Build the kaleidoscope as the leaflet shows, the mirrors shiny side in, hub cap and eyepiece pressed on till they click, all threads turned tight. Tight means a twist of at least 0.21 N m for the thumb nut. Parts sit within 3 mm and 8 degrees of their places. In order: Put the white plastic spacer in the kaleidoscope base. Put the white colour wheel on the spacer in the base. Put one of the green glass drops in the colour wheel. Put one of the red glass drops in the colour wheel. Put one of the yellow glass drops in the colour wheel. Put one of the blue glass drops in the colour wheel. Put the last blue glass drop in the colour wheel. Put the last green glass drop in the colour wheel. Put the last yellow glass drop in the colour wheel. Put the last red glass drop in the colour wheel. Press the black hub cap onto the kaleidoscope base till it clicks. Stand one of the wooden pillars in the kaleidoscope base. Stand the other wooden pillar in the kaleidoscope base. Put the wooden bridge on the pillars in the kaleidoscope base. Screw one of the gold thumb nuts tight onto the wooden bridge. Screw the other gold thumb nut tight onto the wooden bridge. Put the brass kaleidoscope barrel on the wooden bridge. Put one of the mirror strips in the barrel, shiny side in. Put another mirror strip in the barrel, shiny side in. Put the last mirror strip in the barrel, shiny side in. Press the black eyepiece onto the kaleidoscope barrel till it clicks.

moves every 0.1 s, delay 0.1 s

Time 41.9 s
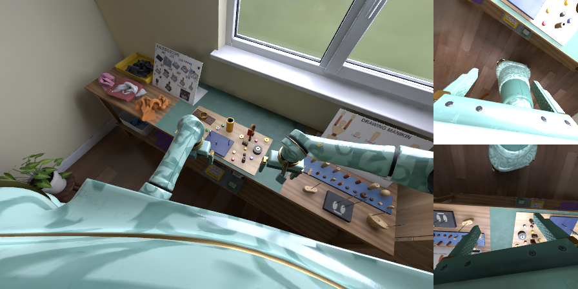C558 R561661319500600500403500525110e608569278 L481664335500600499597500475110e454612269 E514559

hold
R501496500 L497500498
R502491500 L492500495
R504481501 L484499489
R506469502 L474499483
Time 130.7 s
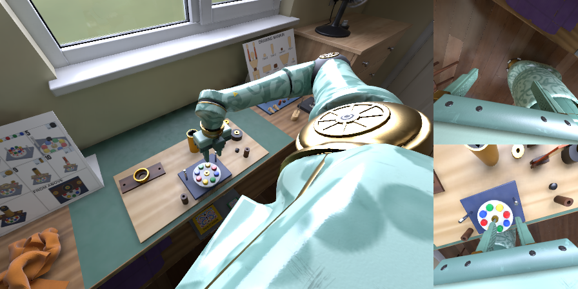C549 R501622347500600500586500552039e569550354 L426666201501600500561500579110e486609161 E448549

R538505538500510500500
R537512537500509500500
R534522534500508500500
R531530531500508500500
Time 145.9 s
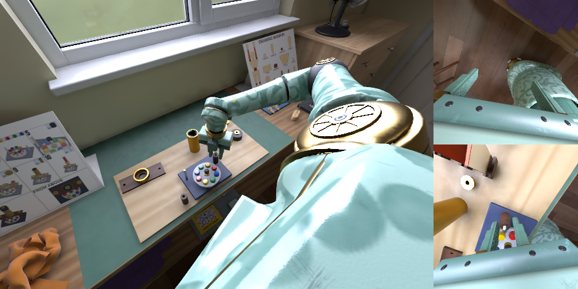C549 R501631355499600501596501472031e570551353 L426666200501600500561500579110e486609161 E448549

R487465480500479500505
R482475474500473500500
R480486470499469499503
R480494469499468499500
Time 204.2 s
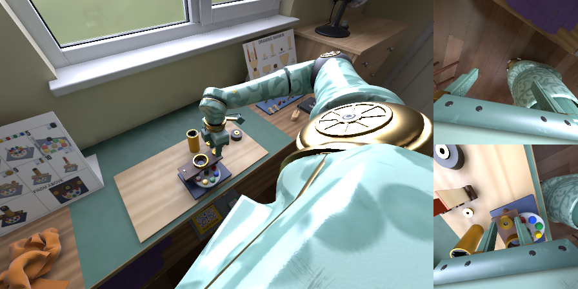C549 R501626356500600500546500411037e570549354 L426666201501600500561500579110e486609161 E448549

R492491526502493496503
R489505538503490495500
R488517544504489494500
R489528541504490495500
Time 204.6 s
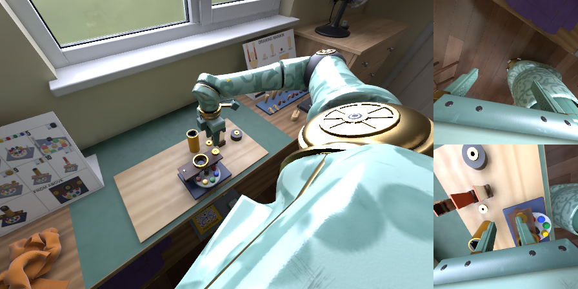C549 R498622366505600503555500416041e565550356 L426666201501600500561500579110e486609161 E448549

R490534533504491496500
R494534521503494498500
R497528510502497499500
R500519503
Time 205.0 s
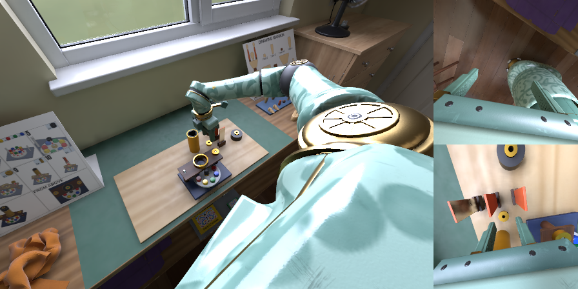C549 R494636381511599508565499424041e553558357 L426666201501600500561500579110e486609161 E448549

R500510501
hold
hold
hold
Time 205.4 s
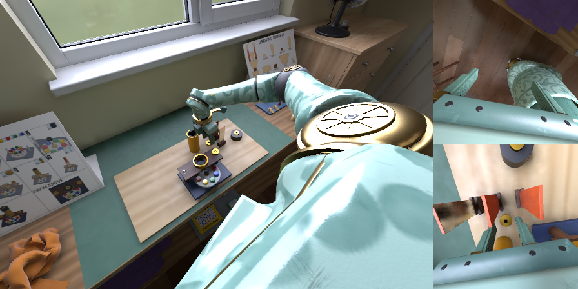C549 R494640381511599509565499424041e552559357 L426666201501600500561500579110e486609161 E448549

R500502500
R500505500
R500509500
R501511500
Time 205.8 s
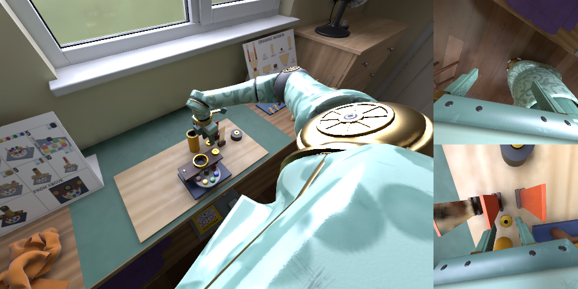C549 R494642382511599509565500424041e552559357 L426666201501600500561500579110e486609161 E448549

R501510499500499500500
R502511499
hold
R503510500502500498474
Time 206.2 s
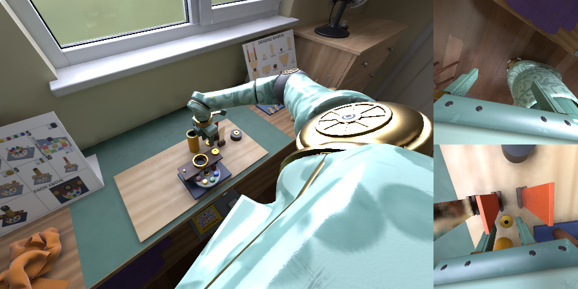C548 R493643382508599508566501425041e551561357 L426666201501600500561500579110e485609162 E448549

R504510500502500497500
hold
hold
hold
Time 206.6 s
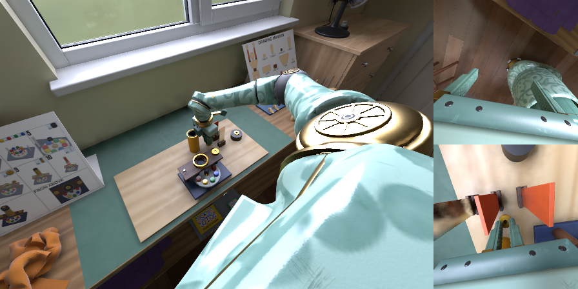C548 R493643382507599508566501425015e552561357 L426666201501600500561500579110e486609162 E448549

hold
R502501500501500498500
R500491500501500500500
R499476500501500500500
R500463499
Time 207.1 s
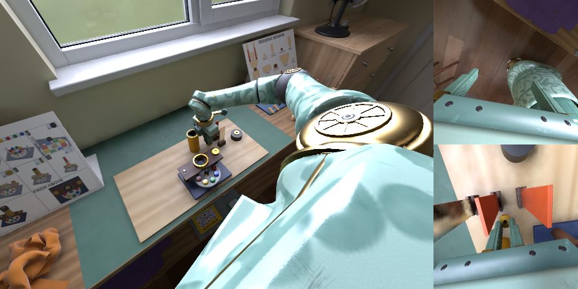C549 R493641381506600507566502425015e554558356 L426666200501600500561500579110e486609161 E448549

R500458499
R498458499500500500523
R490463496498500501500e500485503
R482471492497500502540e491489504
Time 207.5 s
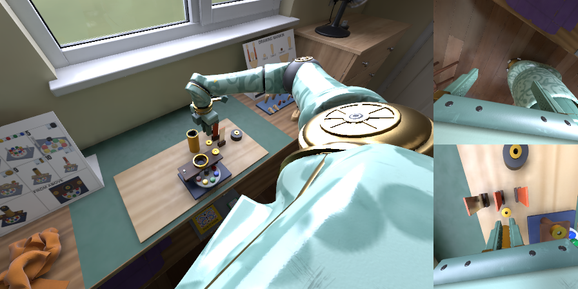C549 R492623381506600508566502424033e556551358 L426666201501600500561500579110e486609161 E448549

R472483488495499503522
R469494486495500504500
R476503489496500503500
R486506493498500502500
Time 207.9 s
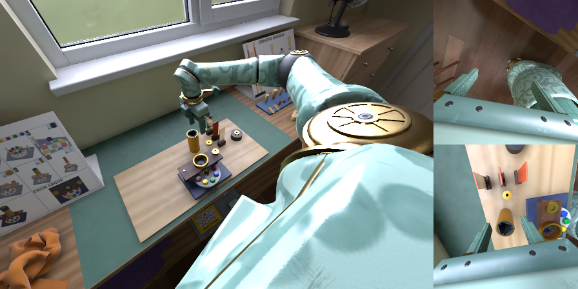C549 R482617376502600502566500425060e550551359 L426666201501600500561500579110e486609161 E448549

R494504497
hold
R500500500
hold
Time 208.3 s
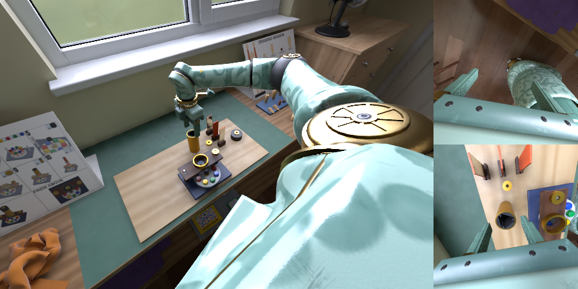C549 R478619375500600500566500425060e548553359 L426666201501600500561500579110e486609161 E448549

hold
R500502499
R500505499
R500509500
R500512500
R500514500
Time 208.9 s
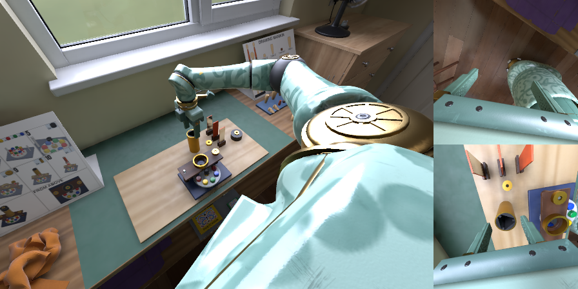C549 R478621375500600500566500425060e547554359 L426666201501600500561500579110e486609161 E448549

R500514500
R501511500
R501506500
hold
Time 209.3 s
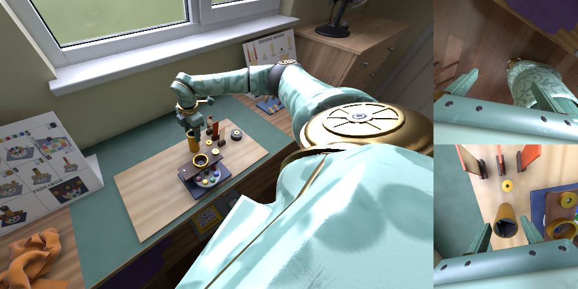C549 R478627375500600500566500425060e546556358 L426666201501600500561500579110e486609161 E448549

R500501499
R500500499499500500477
hold
hold
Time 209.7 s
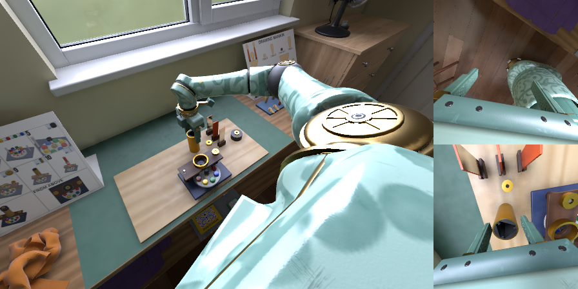C549 R478628375500600500566500425058e546556358 L426666201501600500561500579110e486609161 E448549

hold
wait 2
R499496499
R497493498
R492491494
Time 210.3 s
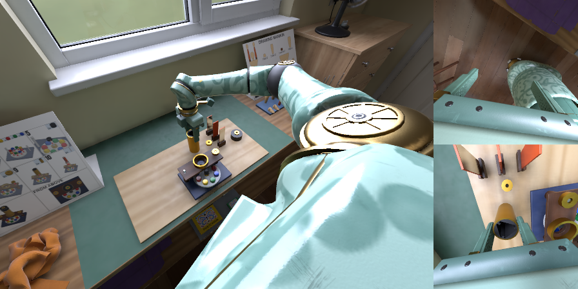C549 R478627374500600499566499425045e546556358 L426666201501600500561500579110e486609161 E448549

R485492488
R481495485
R480498485
R485499488
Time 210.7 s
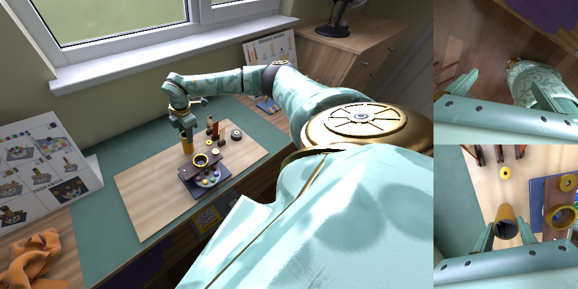C549 R471625370500600500566500425045e542556358 L426666201501600500561500579110e486609161 E448549

R491499493
hold
hold
hold
R500500499
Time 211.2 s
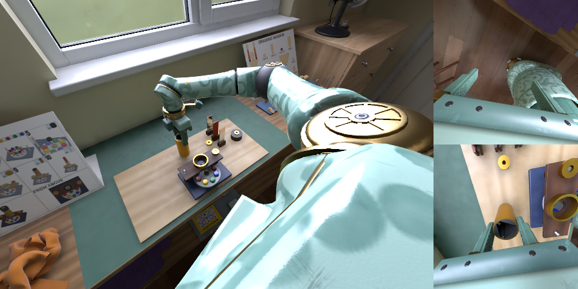C549 R468625367500600500566499425045e538557358 L426666201501600500561500579110e486609161 E448549

R500502499
R500504500
R500504500
R501504500
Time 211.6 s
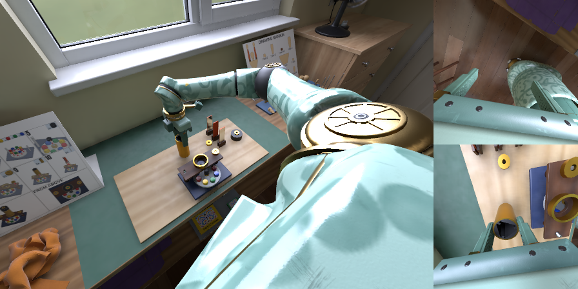C549 R468626367500600500566500425045e538558358 L426666201501600500561500579110e486609161 E448549

R501505500
R500505500
R500504499
R500499500
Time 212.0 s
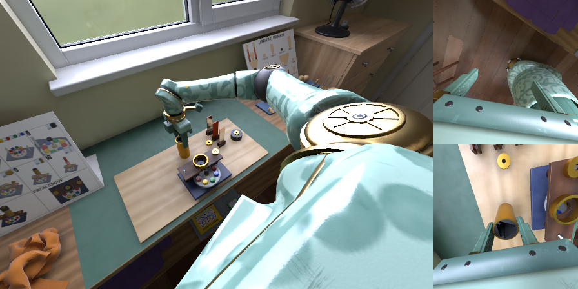C549 R468628367500600500566500425045e538559358 L426666201501600500561500579110e486609161 E448549

hold
hold
hold
hold
hold
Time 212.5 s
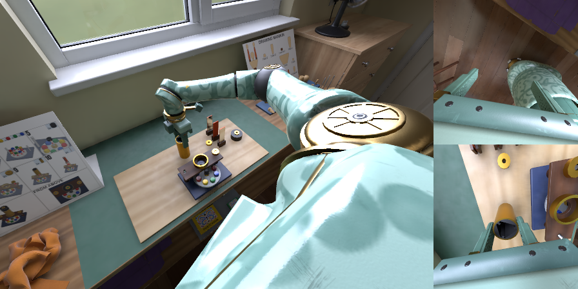C549 R468628367500600500566499425045e538559358 L426666201501600500561500579110e486609161 E448549

R500500499500500500510
hold
hold
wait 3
R500495500
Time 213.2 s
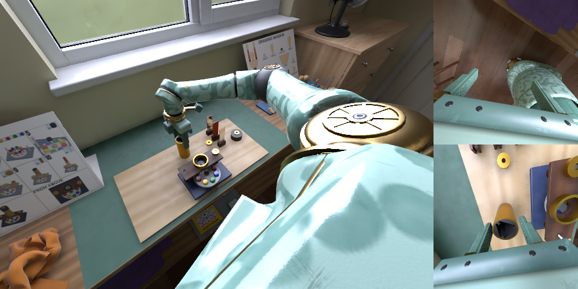C549 R468628367500600499566499425055e538559358 L426666201501600500561500579110e486609161 E448549

R501489500
R503478501
R506472502501500499494
R514476507502500498500
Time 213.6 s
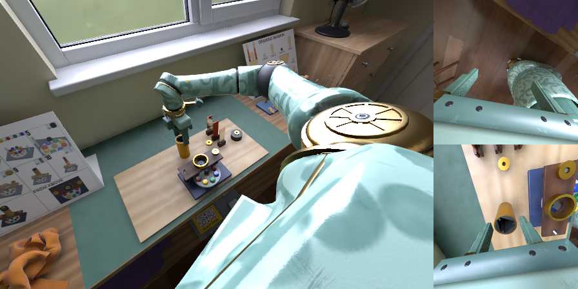C549 R469621367500600500566500425055e539556358 L426666201501600500561500579110e486609161 E448549

R523488512502500497491
R532507518503500496500
R536522520504500496500
R537534520504500496500
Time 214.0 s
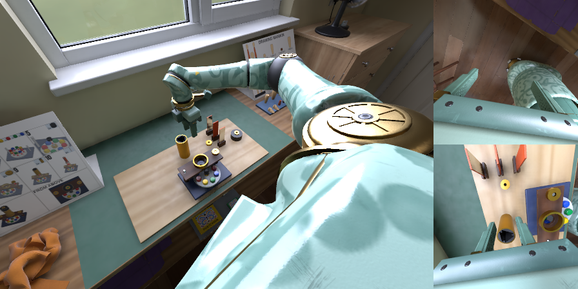C549 R479620373505600504566500425041e546552359 L426666201501600500561500579110e486609161 E448549

R534539518503500496500
R527538514503500497500
R519532510502500498500
R510520505
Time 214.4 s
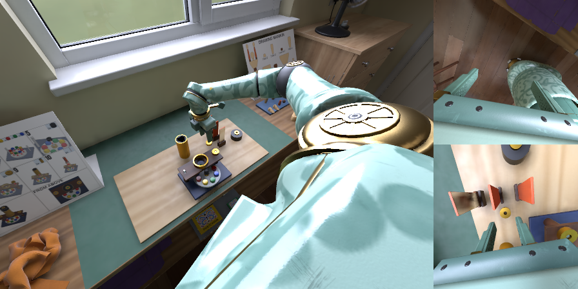C549 R493637381510599508566500425041e553557357 L426666201501600500561500579110e486609161 E448549

R503510502501500499500
R500504500
R500501499
hold
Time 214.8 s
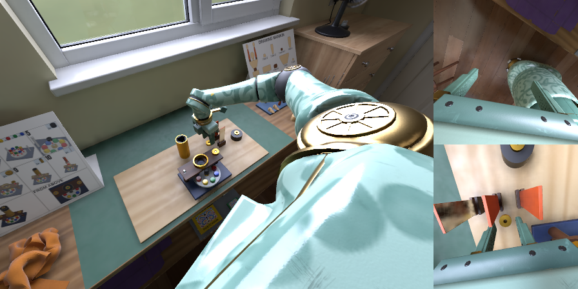C549 R494640381511599509566500425041e552559357 L426666201501600500561500579110e486609161 E448549

hold
R500502500
R500505501500499501500
R499509501
R500511501
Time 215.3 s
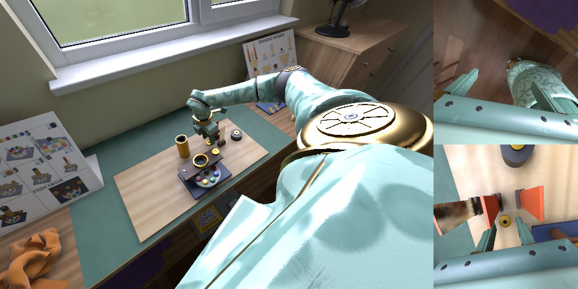C549 R494642382510599509566500425041e552560357 L426666201501600500561500579110e486609161 E448549

R500510500
R500507500
R500503500
hold
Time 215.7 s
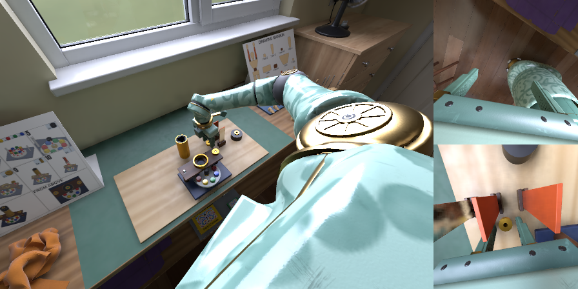C549 R494646382510599509566500425041e551561356 L426666201501600500561500579110e486609161 E448549

hold
R500500500500500500475
hold
hold
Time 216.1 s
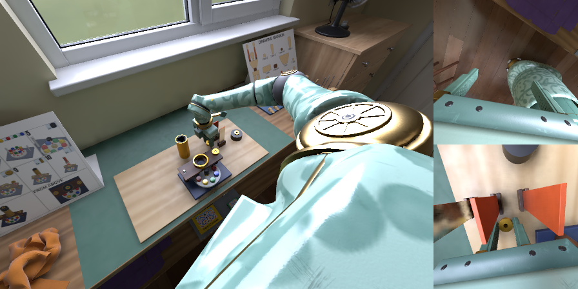C549 R494646382510599509566500425026e551561356 L426666201501600500561500579110e486609161 E448549

hold
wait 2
R499496498500496500500
R498490496500491500500
R497478492500481500500
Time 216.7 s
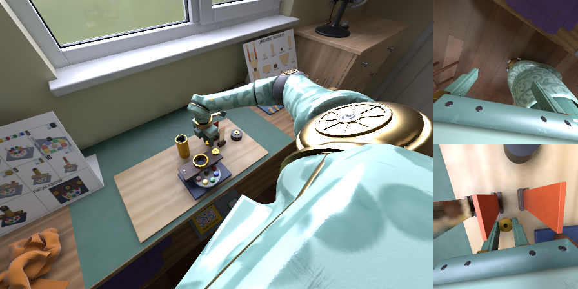C549 R493644381509599510571500430026e551560356 L426666201501600500561500579110e486609161 E448549

R495467488500473500500
R494460486500468500500
R494459486500467500500
R493466486500467500500
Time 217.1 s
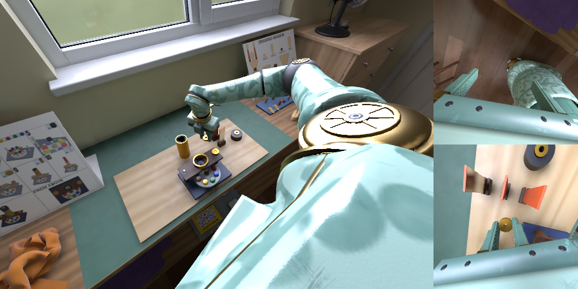C549 R491630377505599513592501461026e555555357 L426666201501600500561500579110e486609161 E448549

R493475486500466499500
R493486485500466499500
R493494485500466500500
R493499485499466500500
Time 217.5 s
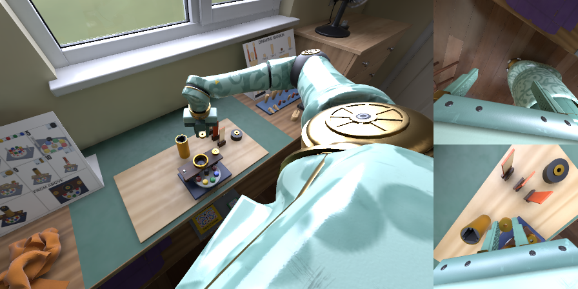C549 R488622370499599514599500511026e559550358 L426666201501600500561500579110e486609161 E448549

R493500485499467500500e500494501
R493500484500467500500e500495501
R493499484500467501500
R494499484500467500500
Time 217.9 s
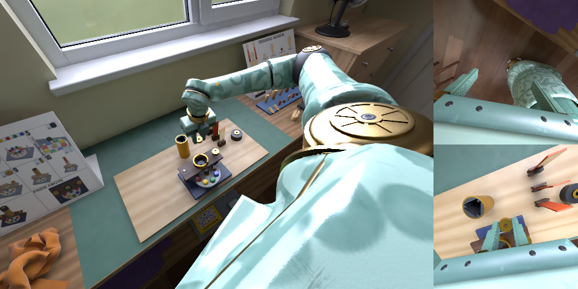C549 R485621363491599511579500562026e559548358 L426666201501600500561500579110e486609161 E448549

R494499485500467500500
R493499484500466500500
R493500484500466500500
R494500484500466501500
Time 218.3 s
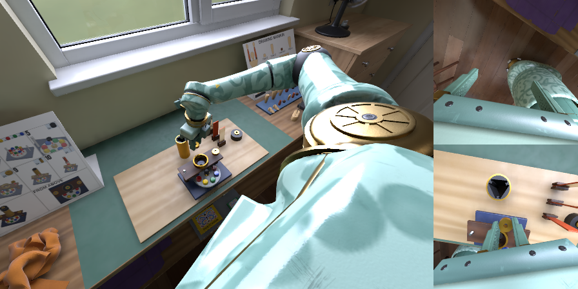C549 R482621357488599506545500589026e559548358 L426666201501600500561500579110e486609161 E448549

R494499484500466501500
R494499484500467500500
R494499484500467500500
R495500484500467500500
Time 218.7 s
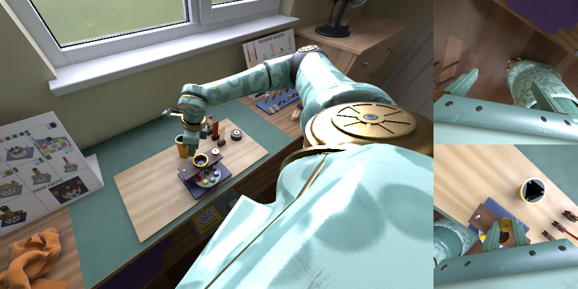C549 R479621350486599500496500600026e557548358 L426666201501600500561500579110e486609161 E448549

R495499484500467500500
R495499483500466500500e488497502
R495499484500466500500e487496502
R495499484500466500500e486497502
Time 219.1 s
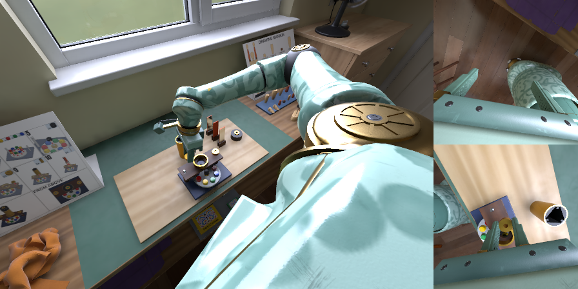C549 R477622343488599493449500586026e553548359 L426666201501600500561500579110e486609161 E448549

R495500484500467500500
R495500485500468500500
R496500486500470500500
R497500490499478500500
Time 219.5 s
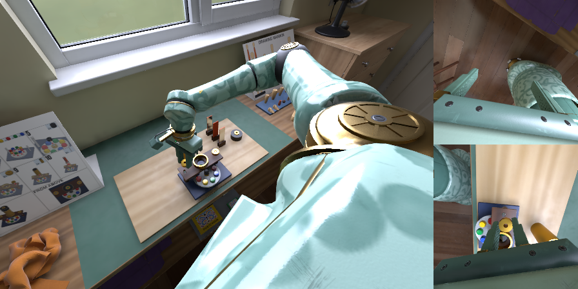C549 R475622337493599488415500552026e547547360 L426666201501600500561500579110e486609161 E448549

R498501494499486500500
R499501497500494500500
hold
hold
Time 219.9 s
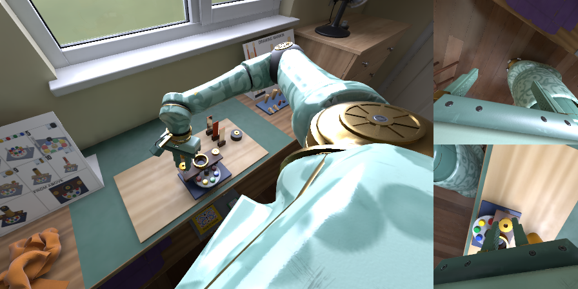C549 R474622335495599487407500536026e544547360 L426666201501600500561500579110e486609161 E448549

R501499500500500500500
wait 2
R500501500
R500503500
R500504500
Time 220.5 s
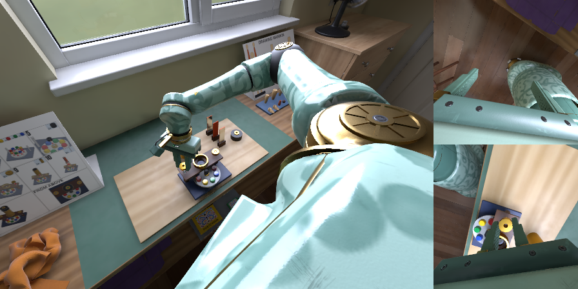C549 R474622335495599487407500536026e544547360 L426666201501600500561500579110e486609161 E448549

R500504500
R500504500
R500504500
R501505500
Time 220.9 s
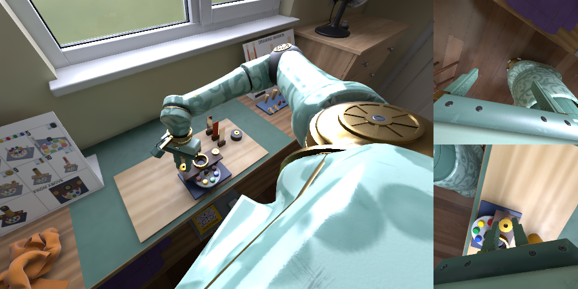C549 R474624335495599487407500536026e543548360 L426666201501600500561500579110e486609161 E448549

R501505500
R500504500
R500505500
R500505500
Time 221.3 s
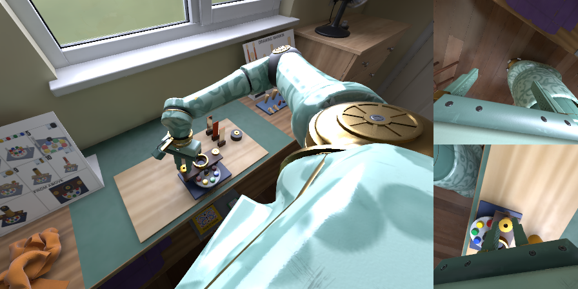C549 R474626335495599487407500536026e543549360 L426666201501600500561500579110e486609161 E448549

R501503500
R500499500
hold
hold
hold
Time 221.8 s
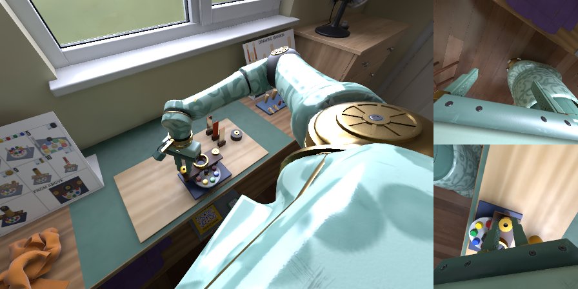C549 R474628335495599487407500536025e543549360 L426666201501600500561500579110e486609161 E448549

R501499500
hold
R501499500500500500510
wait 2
R500500499
hold
R500500500504500499500
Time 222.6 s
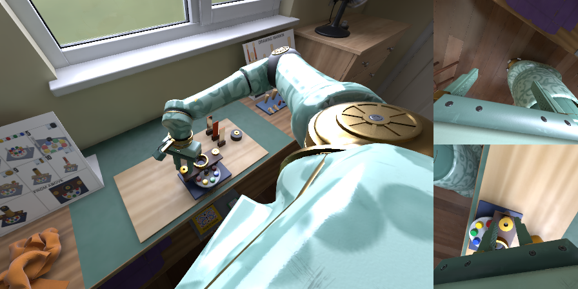C549 R474628335495599487407500536035e543549360 L426666201501600500561500579110e486609161 E448549

R500500500507500498500
R500500500509500497500
R500501500509498497500
R500501499506488498500
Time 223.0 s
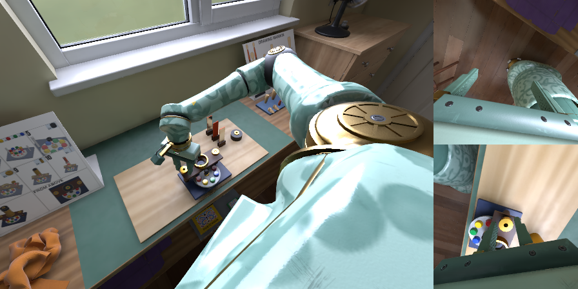C549 R474628335498600495407500536035e540549360 L426666201501600500561500579110e486609161 E448549

R500500500502474499500
R501499500500462499500
R500499500500454500500
R500499500500450500500
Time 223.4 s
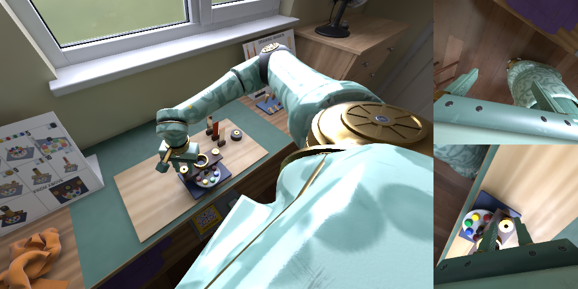C549 R474628335500600500400500502035e537547360 L426666201501600500561500579110e486609161 E448549

R500500500500449500500
R500500500500449500500
R501500499501450500500
R500499499501459500500
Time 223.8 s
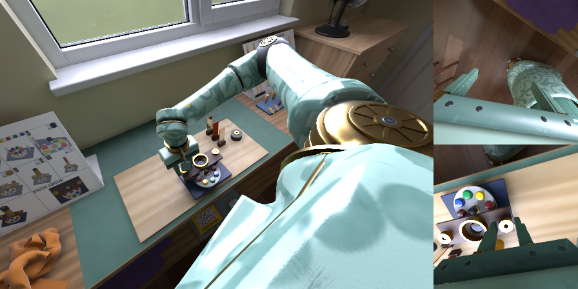C549 R474628335500600500432500427035e535542360 L426666201501600500561500579110e486609161 E448549

R500499500500469500485
R500499500500483500500
R501500500500494500500
hold
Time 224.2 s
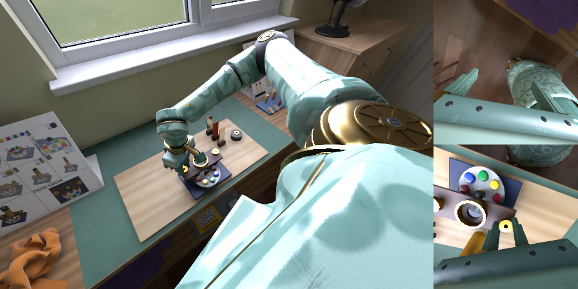C549 R474628335500600500464500407025e534541360 L426666201501600500561500579110e486609161 E448549

R500500500500502500500
R500500500500515500492
R500500500500530500500
R500500500500545500500
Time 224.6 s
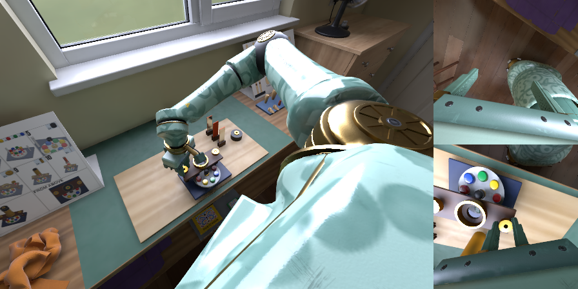C549 R474628335500600500457500410025e534541360 L426666201501600500561500579110e486609161 E448549

R500500500500554500500
R501500500499558500500
R501500500499558500500
R501500500500560500500
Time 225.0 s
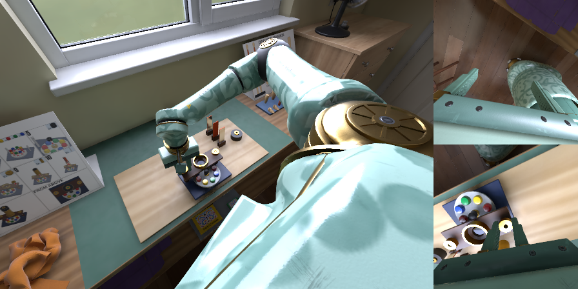C549 R474628335500600500404500473025e537547360 L426666201501600500561500579110e486609161 E448549

R501500500500560500500e504508499
R501500500499559500500
R501500500500559500500
R501500500500560500500
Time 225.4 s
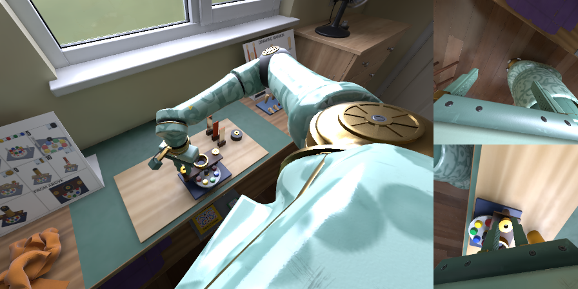C549 R474628335500600500412500547025e538550360 L426666201501600500561500579110e486609161 E448549

R501500500500559500500
R501500500500559500500
R501500500500559500500
R501500500499559500500
